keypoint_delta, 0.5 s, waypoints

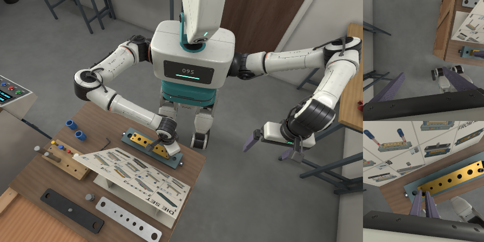R -32 843 288, 0 100 0, -51 0 86, 12. L 320 613 213, 0 100 0, -98 0 19, 128. Base. Camera 910, 3 88 48, 100 -4 0

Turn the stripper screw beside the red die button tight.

R500499500481500481518501520 L501500500 B499500500
